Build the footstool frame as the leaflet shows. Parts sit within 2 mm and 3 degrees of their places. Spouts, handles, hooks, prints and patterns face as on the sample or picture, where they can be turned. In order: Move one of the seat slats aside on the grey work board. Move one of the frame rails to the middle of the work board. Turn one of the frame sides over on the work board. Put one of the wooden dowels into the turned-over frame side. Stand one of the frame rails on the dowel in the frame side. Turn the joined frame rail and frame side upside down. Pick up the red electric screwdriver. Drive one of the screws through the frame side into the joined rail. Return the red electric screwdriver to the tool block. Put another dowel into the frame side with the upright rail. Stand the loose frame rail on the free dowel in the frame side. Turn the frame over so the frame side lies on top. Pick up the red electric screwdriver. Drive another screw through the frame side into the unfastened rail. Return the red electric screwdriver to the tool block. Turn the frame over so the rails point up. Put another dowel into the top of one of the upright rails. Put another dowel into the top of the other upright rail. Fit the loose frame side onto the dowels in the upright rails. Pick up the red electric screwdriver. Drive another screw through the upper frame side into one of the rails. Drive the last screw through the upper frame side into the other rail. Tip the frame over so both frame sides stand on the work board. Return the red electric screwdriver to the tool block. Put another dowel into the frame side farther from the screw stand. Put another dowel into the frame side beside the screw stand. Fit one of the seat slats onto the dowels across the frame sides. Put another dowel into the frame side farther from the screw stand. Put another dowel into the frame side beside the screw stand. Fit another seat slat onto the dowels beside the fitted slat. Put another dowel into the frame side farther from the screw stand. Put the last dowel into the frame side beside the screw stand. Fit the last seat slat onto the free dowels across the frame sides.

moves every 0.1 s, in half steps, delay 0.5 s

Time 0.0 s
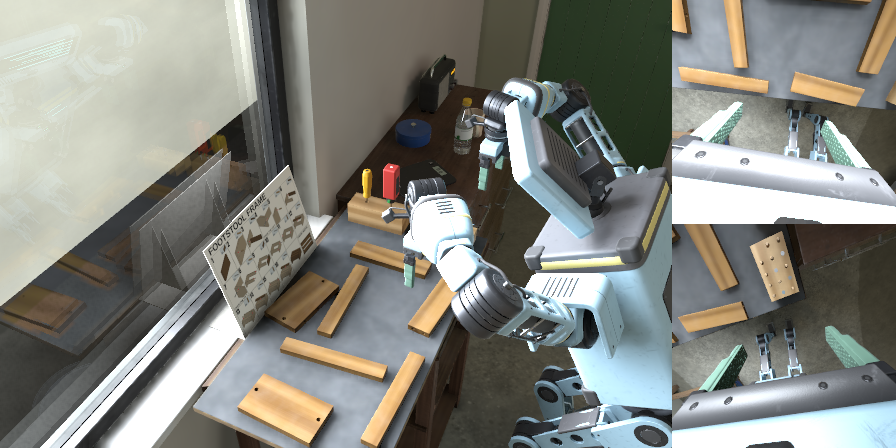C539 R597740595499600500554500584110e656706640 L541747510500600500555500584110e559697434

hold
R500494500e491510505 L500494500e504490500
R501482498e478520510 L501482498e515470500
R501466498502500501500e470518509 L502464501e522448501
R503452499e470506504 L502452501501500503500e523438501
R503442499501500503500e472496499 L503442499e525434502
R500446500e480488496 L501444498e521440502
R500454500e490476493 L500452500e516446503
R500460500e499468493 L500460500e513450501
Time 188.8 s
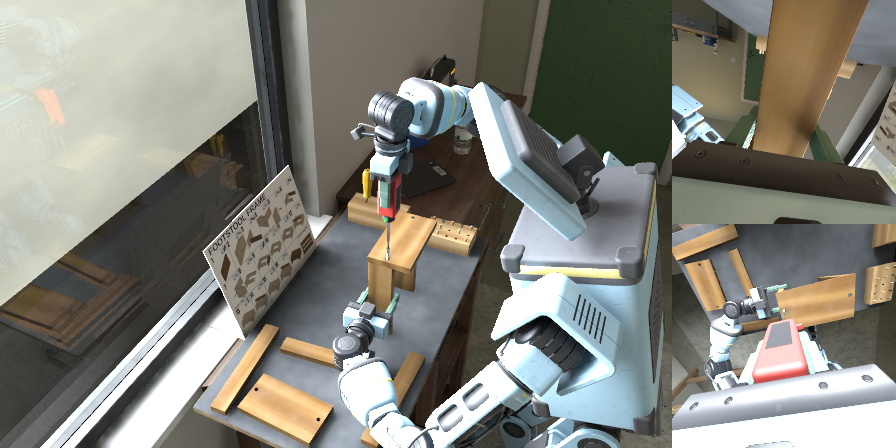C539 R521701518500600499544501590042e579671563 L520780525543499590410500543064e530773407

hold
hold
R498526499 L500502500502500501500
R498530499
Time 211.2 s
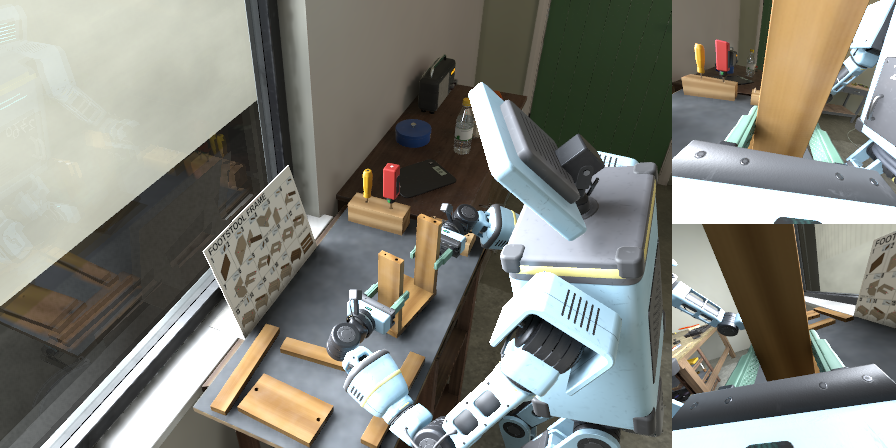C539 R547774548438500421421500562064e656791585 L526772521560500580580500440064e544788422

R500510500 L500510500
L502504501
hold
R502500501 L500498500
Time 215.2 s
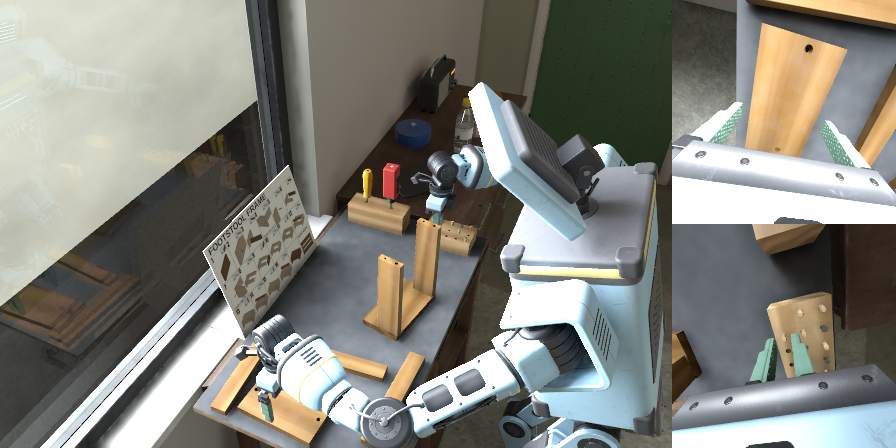C539 R565792606499600500544500590021e640752621 L458799458500600500547500588110e515749407

R503508499
R503516497
R503520499
R500520500
R500516500
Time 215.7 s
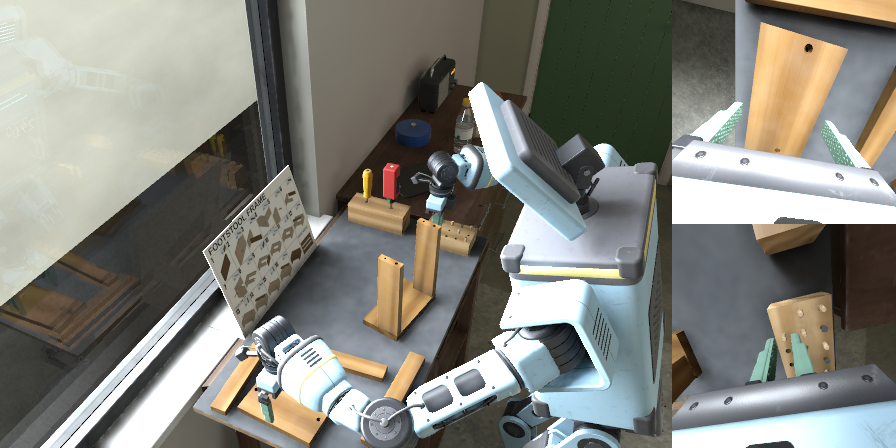C539 R565792606499600500544500590021e640752621 L458799458500600500547500588110e515749407

R500512500
R500506500
hold
R500500500501500498479
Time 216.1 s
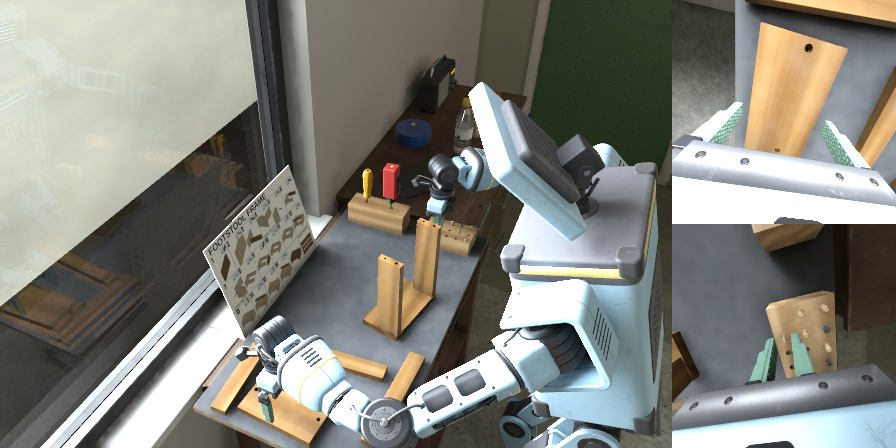C539 R565795606499600500544500590021e641753620 L458799458500600500547500588110e515749407

hold
hold
hold
hold
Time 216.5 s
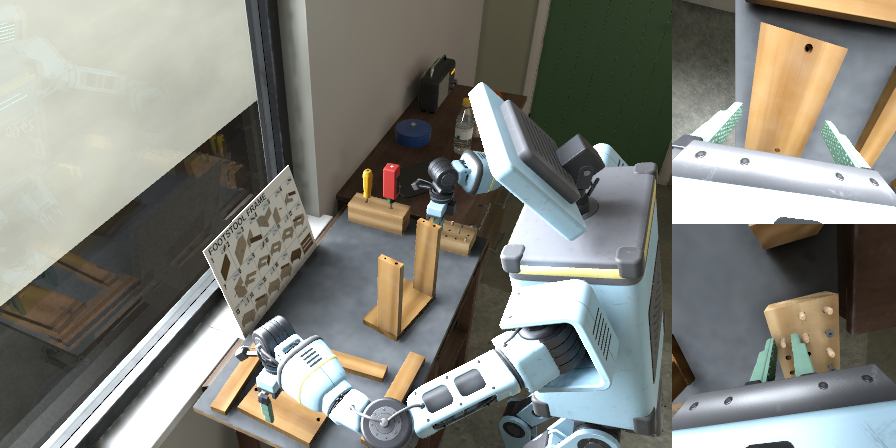C539 R565797606499600500544500590021e641754620 L458799458500600500547500588110e515749407

hold
hold
hold
hold
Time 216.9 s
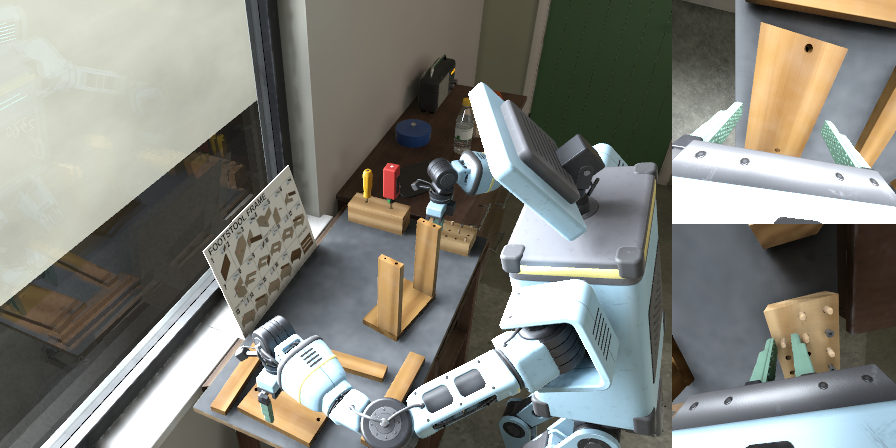C539 R565797606500600500544500590021e641754620 L458799458500600500547500588110e515749407

hold
R500488500
R500474500
R499450497e493478510
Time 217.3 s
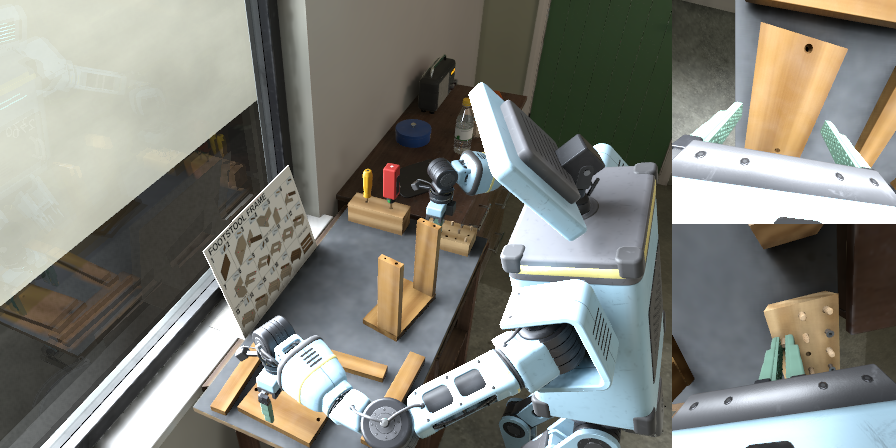C539 R565797606500600500544500590006e641754620 L458799458500600500547500588110e515749407

R495434491e485460515
R480422476e465448515
R466418459e444444513
R452422444e428444506
R447426437e420440498
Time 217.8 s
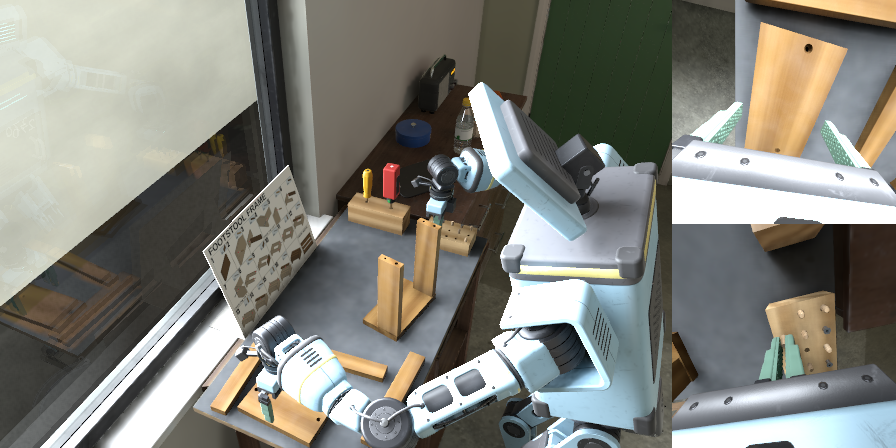C539 R565793606500600500544500590006e640753620 L458799458500600500547500588110e515749407

R444428434e419432491
R443432430e419428485
R442434427e420422478
R445438426e427418473
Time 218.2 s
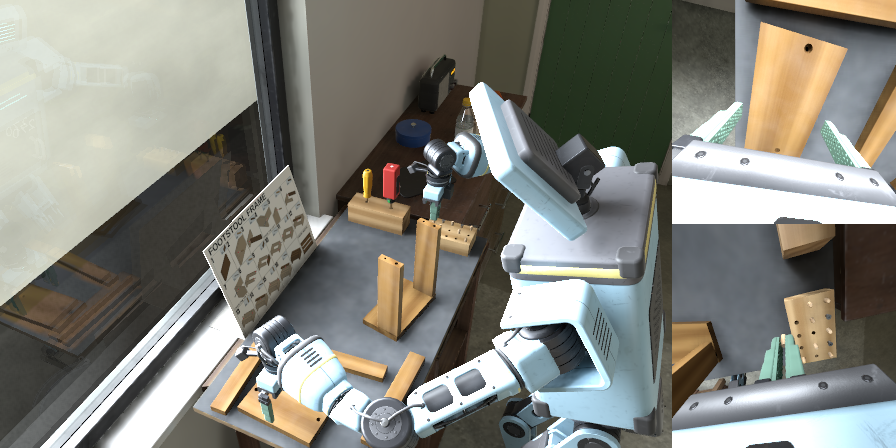C539 R560776600500600501544499590006e633743623 L458799458500600500547500588110e515749407

R447438420e430416465
R453440416e432430455
R459446410e434436447
R460450406e436444442
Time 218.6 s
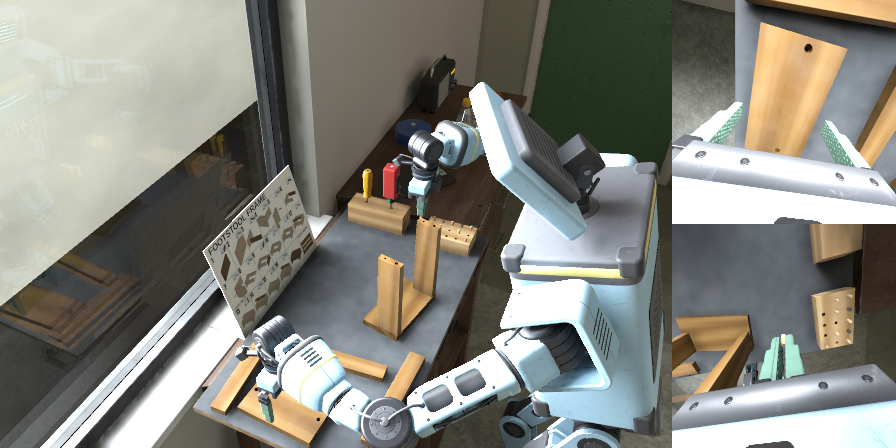C539 R548761585500600501544499590006e615729621 L458799458500600500547500588110e515749407

R466456402e436458437
R472458398
R479464397
R483468394
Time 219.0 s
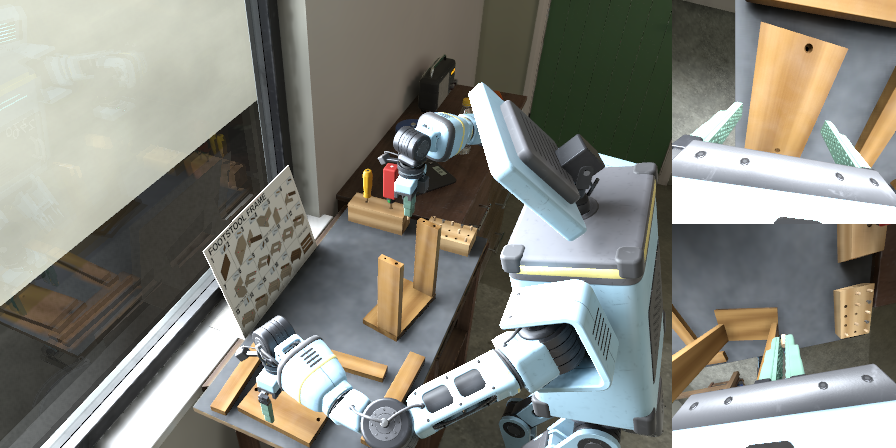C539 R537748567500600501544499590006e599712614 L458799458500600500547500588110e515749407

R484474391
R485480393e458474421
R488494403
R490506422
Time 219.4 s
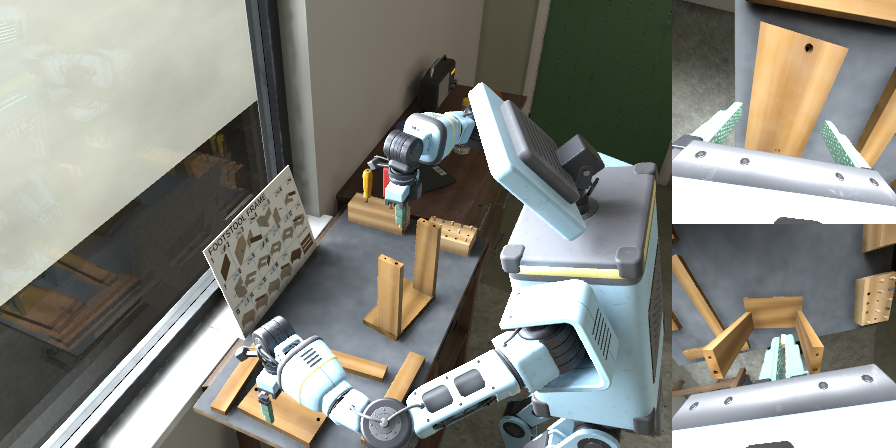C539 R530738546500600501544499590006e585702600 L458799458500600500547500588110e515749407

R494520454
R497522481
R500516496
hold
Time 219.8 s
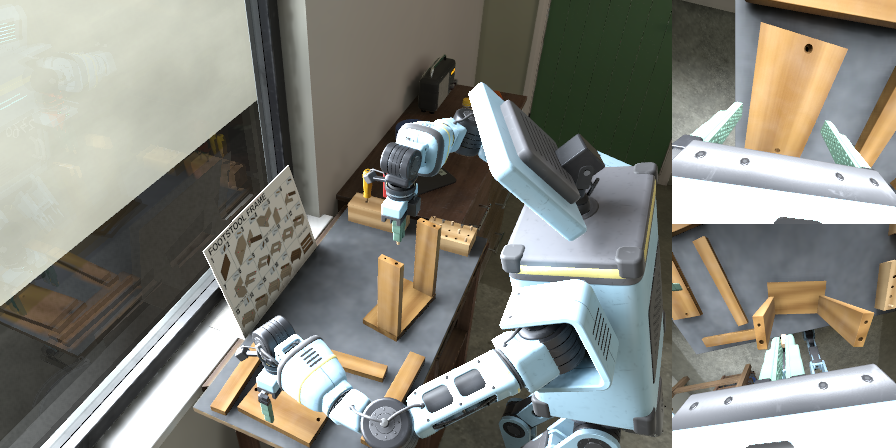C539 R527733522500600501544499590006e575697583 L458799458500600500547500588110e515749407

hold
hold
hold
hold
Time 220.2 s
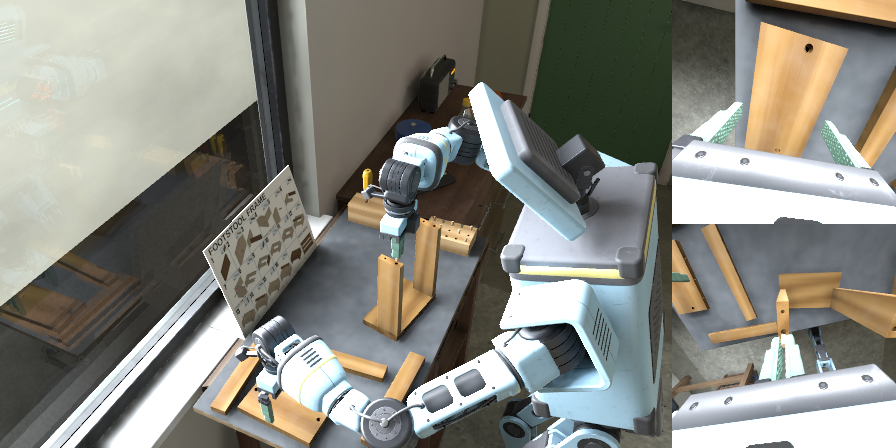C539 R526737513500600500544500590006e571697575 L458799458500600500547500588110e515749407

hold
R499504502
R497508503
R497512503
R500514500
R501516498
R500516500
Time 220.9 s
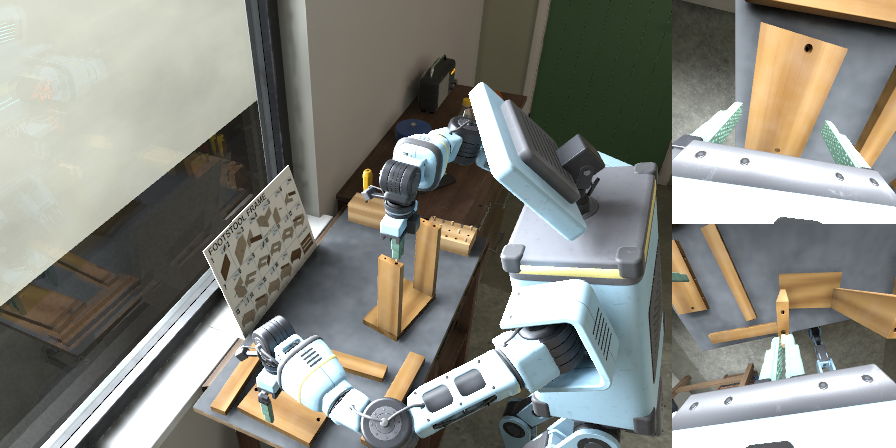C539 R526737513500600500544500590006e571698575 L458799458500600500547500588110e515749407

R500516500
R500518500
R500520500
R500522500
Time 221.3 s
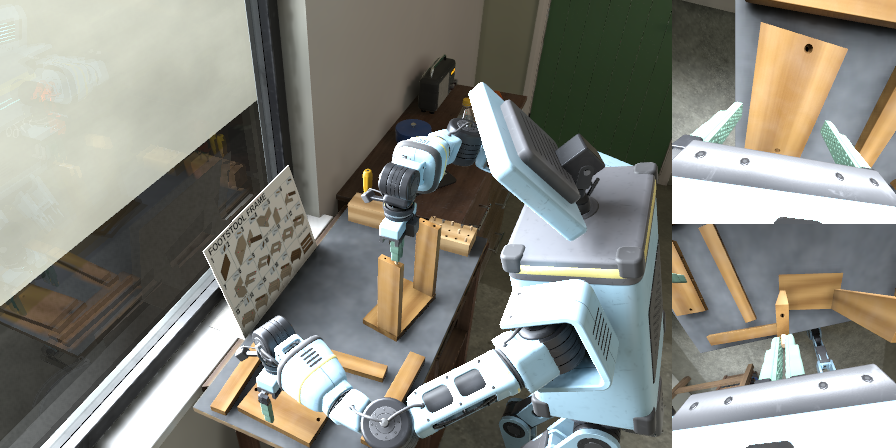C539 R526740514500600500544500590006e570699575 L458799458500600500547500588110e515749407

R500524500
R499526502
hold
hold
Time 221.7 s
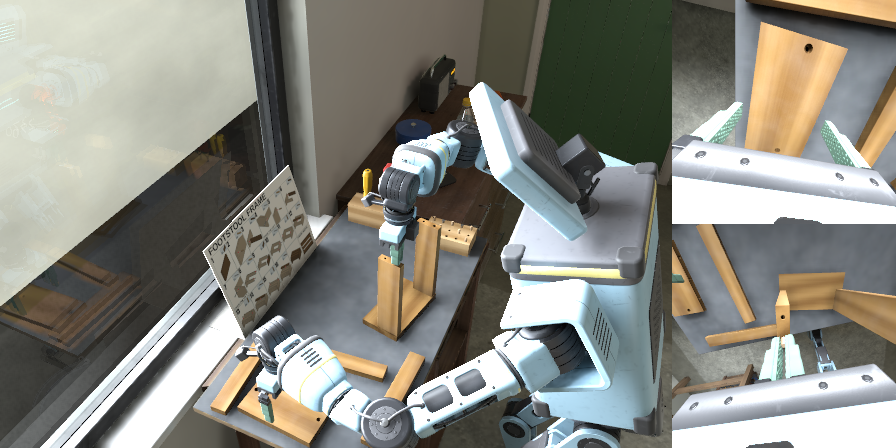C539 R526743514500600500544500590006e570700576 L458799458500600500547500588110e515749407

R500522500
hold
hold
R500512500
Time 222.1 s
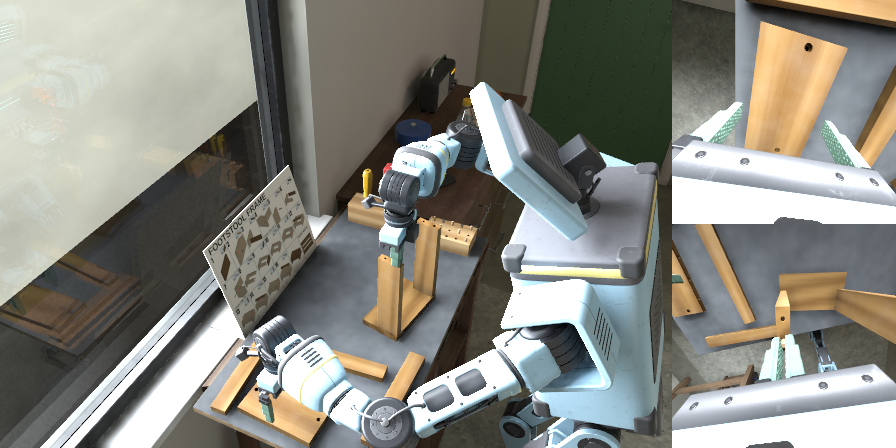C539 R526744514499600500544500590006e570702576 L458799458500600500547500588110e515749407

R500502500501500498516
R500500500
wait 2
R500498500
R500490500
